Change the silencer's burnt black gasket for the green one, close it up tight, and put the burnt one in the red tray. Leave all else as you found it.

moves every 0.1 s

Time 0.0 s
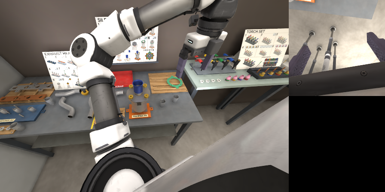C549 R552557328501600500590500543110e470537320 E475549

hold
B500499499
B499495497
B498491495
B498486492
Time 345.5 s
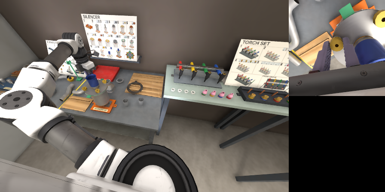C549 R423605376500600500581500441024e433556286 E511549

R500500500500558500500
R501500500499560500500
R501500500499560500500
R501500500499560500500
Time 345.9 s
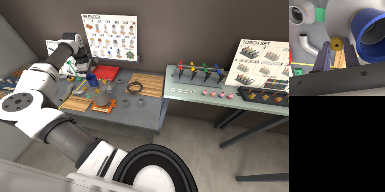C549 R423605376499600500517500402024e432558287 E511549

R501500500499560499500
R501500500499560499500
R501500500499560500500
R501500500499560500500
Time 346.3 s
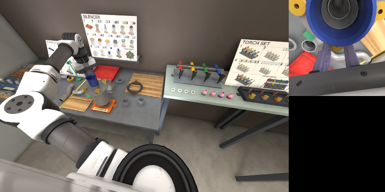C549 R423605376500600501435500424024e432560287 E511549

R501500499499560500500
R500500499499560500500
R500500499499560500500
R500500499499560500500
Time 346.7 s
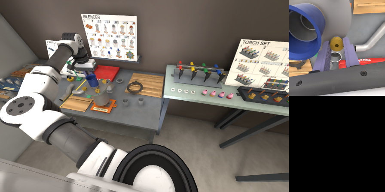C549 R423605376500600501401500512024e432562287 E511549

R500500499499560500500
R500500499499560500500
R500500500499560500500
R500500500499560501500
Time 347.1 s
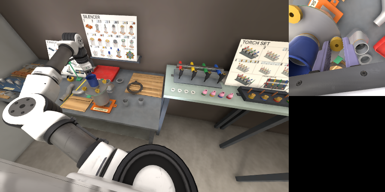C549 R424605376500600500445500584024e431563287 E511549

R500500500499560500500
R500500500499560500500
R500500500499560500500
R500500500499558500500
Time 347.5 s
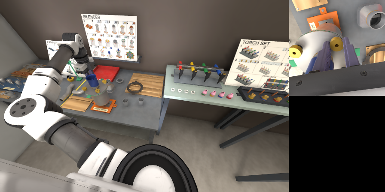C549 R424605376500600500529500596024e431564287 E511549

R500500500499548500500
R500500500499535500511
R500500500500519500500
hold
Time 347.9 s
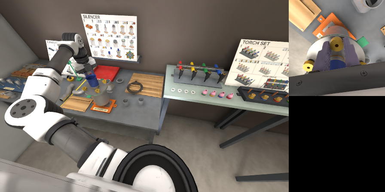C549 R424605376500600501567499575032e431565287 E511549

hold
R499499500499498500500
R499495501499488500500e502501503
R498492503500475500500
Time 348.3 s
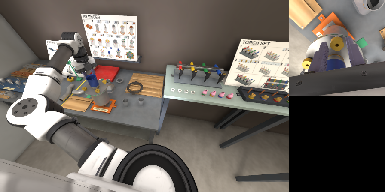C549 R423604376500600500561500579035e432565288 E511549

R498492504501459500500
R498494504500447501500
R499497502500441500500
R499499501500440500500
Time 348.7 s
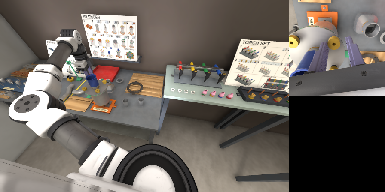C549 R423602377500600500484500599035e433563290 E511549

R499500500501440500500
R500500500501440501500
R500500499500440500500
R500500500500440500500
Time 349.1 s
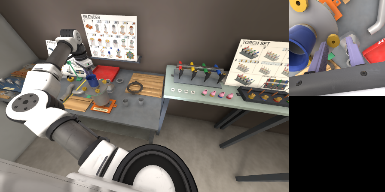C549 R423602377500600500420500560035e433562289 E511549

R500501500500440500500
R500500500501440501500
R500500500501440501500
R500500500501441500500
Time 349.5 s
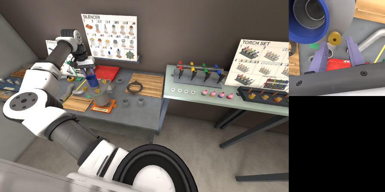C549 R423602378499600500403499477035e433560289 E511549

R500500500500441500500
R500500500500440500500
R500500500501440500500
R500500500501440500500
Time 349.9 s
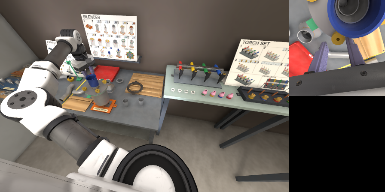C549 R423602378500600500455500411035e433559289 E511549

R500500500500440500500
R500500500500440500500
R500500500500440500500
R500500499500440500500e500500499
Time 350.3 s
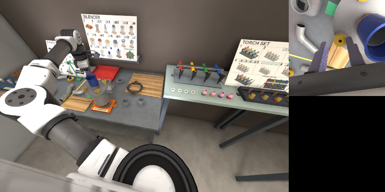C549 R422602378500600500550500413035e434556289 E511549

R501502498500440500500
R502504497500442500500
R502507496500452501500
R502509497500465501465
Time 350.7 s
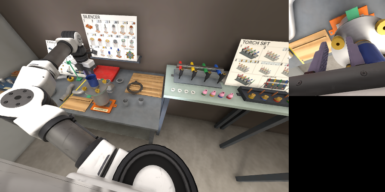C549 R423604376499600500596500472035e433556287 E511549

R501507498500481500500
hold
R500500500
hold
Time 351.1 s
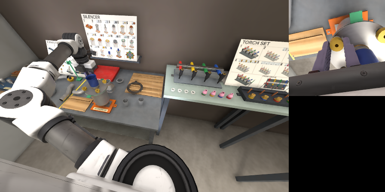C549 R423605376500600500598500482024e433556287 E511549

hold
hold
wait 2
R500500500500512500500
R500500500500526500500
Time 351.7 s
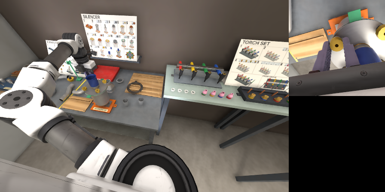C549 R423605376500600500597500476024e433556287 E511549

R500500500500542500500
R500500500500553500500
R500500500500559500500
R500500500500560500500
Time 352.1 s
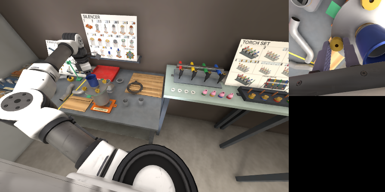C549 R423605376500600500557500418024e432558286 E511549

R501500500499560500500
R501500500499560500500
R501500500499560500500
R501500500499560499500
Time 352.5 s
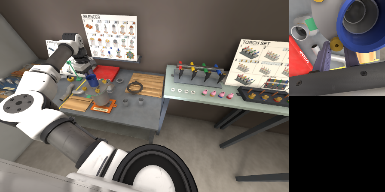C549 R423605376499600501464500407024e432560287 E511549

R501500500499560499500
R501500499499560500500
R501500499499560500500
R501500499499560500500
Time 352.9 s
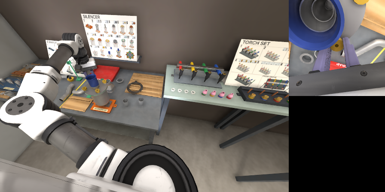C549 R423605376500600501405500468024e432561287 E511549

R500500499499560500500
R500500499499560500500
R500500499499560500500
R500500499499560501500
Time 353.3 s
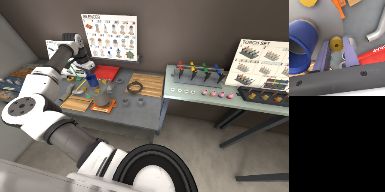C549 R424605376500600501415500553024e431563287 E511549

R500500499499560501500
R500500499499560500500
R500500499499560500500
R500500500499560500500
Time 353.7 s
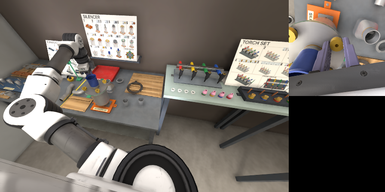C549 R424605376500600501486499599024e431564287 E511549

R500500500499560500500
R500500500499558500500
R499500500499548500500
R499500500499535500511
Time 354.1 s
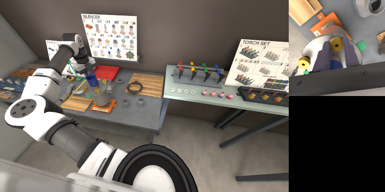C549 R424605376500600500553499585024e431565287 E511549

R500500500500519501500
hold
R500500500499501500500
R499499500499498500500
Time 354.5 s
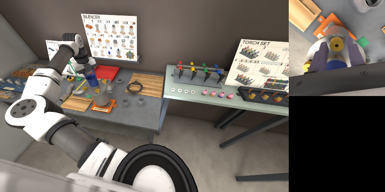C549 R424605376500600500567500574035e431565287 E511549

R499495501500487500500
R498491503500474500500
R498491504500459500500e504498506
R498495504500447500500
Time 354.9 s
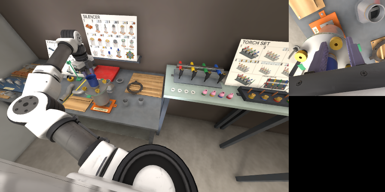C549 R423602377500600500527500596035e432563289 E511549

R498498502501442500500
R499499500501440501500
R500500500500440501500
R500500500500440500500
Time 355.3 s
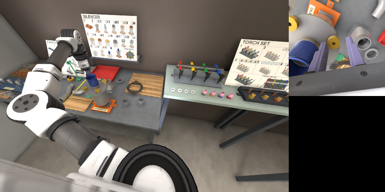C549 R423602377499600500444500583035e433562290 E511549

R500500500501440500500
R500500500501440500500
R500500500501440500500
R500500500500440500500
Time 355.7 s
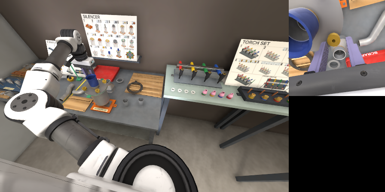C549 R423602378500600500402500520035e433561289 E511549

R500500500500440500500
R500500500501441500500
R500500500501440500500
R500500500500440500500
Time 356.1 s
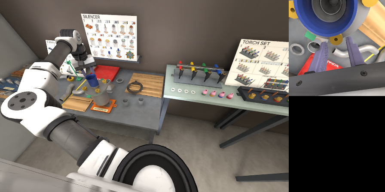C549 R422602377500600500429500430035e433559289 E511549

R500500500500440500500
R500500500500440500500
R500500499500440501500
R500500500500440501500
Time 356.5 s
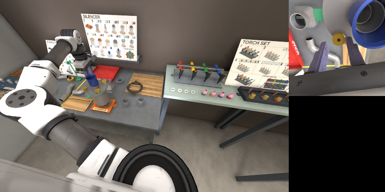C549 R423602377499600500509500400035e434557289 E511549

R500500500501440500500e500498500
R500500500501440500500
R501502498500440500500
R502504497500443500500
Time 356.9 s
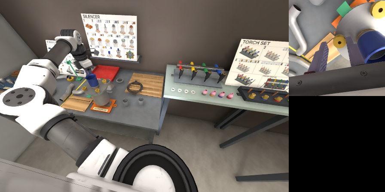C549 R423602377500600500582500443035e434556288 E511549

R503507497500453500500
R502509497500465500465
R502507498500481500500
R500503499500493500500
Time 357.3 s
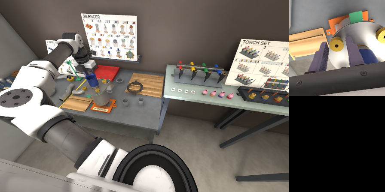C549 R424605376500600500598500482027e433555286 E511549

hold
hold
hold
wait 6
R500501500500513500500
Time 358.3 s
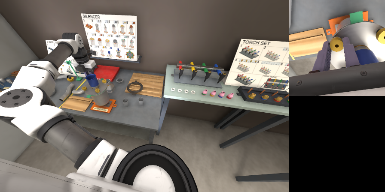C549 R424605376500600500598500482024e433555286 E511549

R500501500500527500500
R500501500500543500500
R500501500500554500500
R500501500499560500500
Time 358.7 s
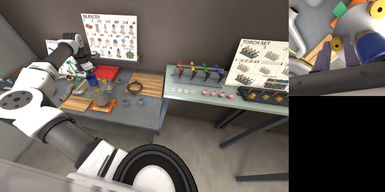C549 R423605376500600500565501424024e433557286 E511549

R500501500499561500500
R500501499499561499500
R500501499499561499500
R500501499499562500500
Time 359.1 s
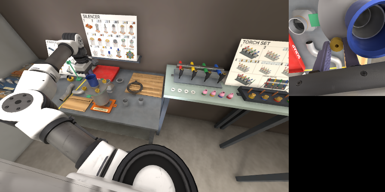C549 R423605376500600501493501400024e432559286 E511549

R500501499499562500500
R500501499499561500500
R500501499499561500500
R500501499499561500500
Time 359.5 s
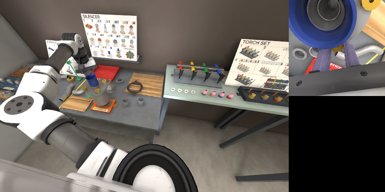C549 R423605376500600501412501453024e432561286 E511549

R500501499499561500500
R500501499499561501500
R500501499499561501500
R499501499499561501500
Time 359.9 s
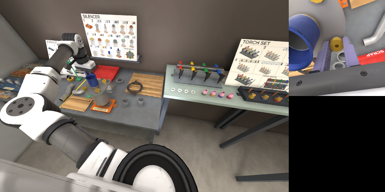C549 R424605376500600501408500539024e431562287 E511549

R499501499499562501500
R499501499499562501500
R499501499499559501500
R499500499499548501500
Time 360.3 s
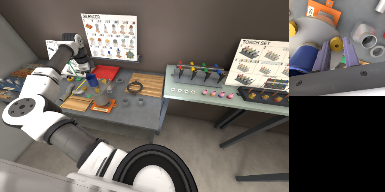C549 R424605376500600501470499595024e431563287 E511549

R499500499499535501500
R499500499499520500500
hold
hold
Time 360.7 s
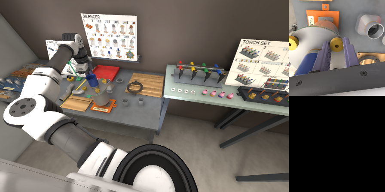C549 R423605376500600500493500600024e431564287 E511549

hold
R500500499500516500500
R500500499500530500500
R500500499499536500500
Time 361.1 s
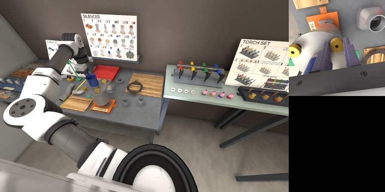C549 R423605376500600501519499598025e431564287 E511549

R500500499499537500500
R500500499499538500500
R500500499500535500510
R499500499500522500500
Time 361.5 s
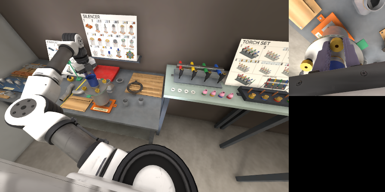C549 R424605376500600500561500579024e431564287 E511549

hold
hold
hold
R500500500
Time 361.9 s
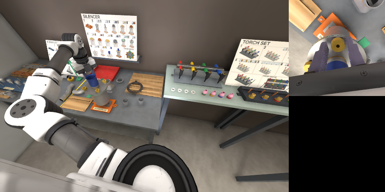C549 R423605376500600500566500575035e431565287 E511549

R501498501
R500486501
R500472500
R502457500500501501500e509473505
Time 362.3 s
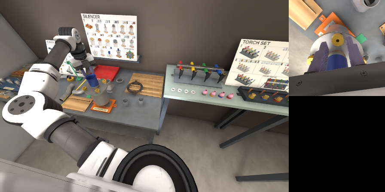C549 R423599376500600500566500575035e432562288 E511549

R507450501500503500500e513466507
R514454502500506500500e513472507
R521467503500509500505
R531486505500513500500
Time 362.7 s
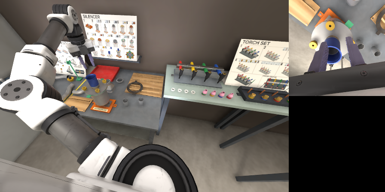C549 R430580377500600501574500567035e437550291 E511549

R540503506500516500500
R544520506499518500500
R544530506499518500500
R543535506500518500500
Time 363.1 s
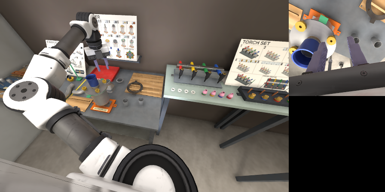C549 R449589379499600500589501546040e437553293 E511549

R543535506500518499500
R543536506500517499500
R543536506500517499500
R543536506500518500500
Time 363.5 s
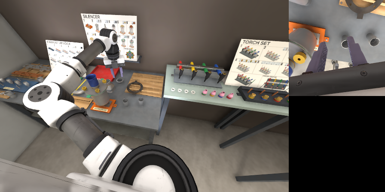C549 R467604382500600500598500521040e438561297 E511549

R542536506500518500500
R540538506500516500500
R536541505500514499500
R526546503500511499500
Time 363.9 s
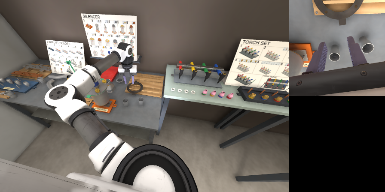C549 R483622384500600500600500499040e441569304 E511549

R516549502500507500500
R507542501500503500500
R503530500
R500515500
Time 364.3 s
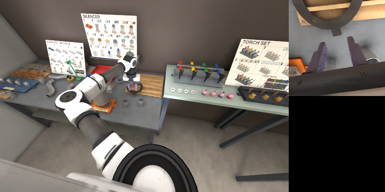C549 R486637385500600500600500494040e442578306 E511549

R500505500
R500500500
hold
R500501500501500500496
R500509500
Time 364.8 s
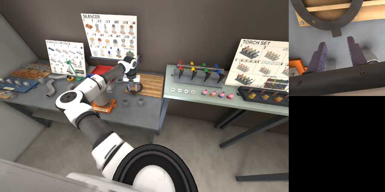C549 R486638385500600500600500494040e442578306 E511549

R500518499500500500500
R500519499
R500515500
R500512500
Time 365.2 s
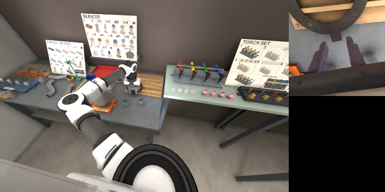C549 R486645384500600500600500494036e442582306 E511549

R500510500
R500509500
R500508500
R500505500
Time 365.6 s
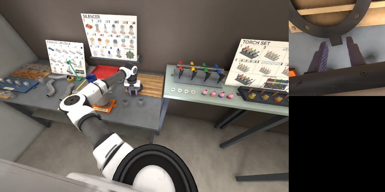C549 R486649384500600500600500494036e442584306 E511549

R500502500
hold
hold
R500500500500500500464
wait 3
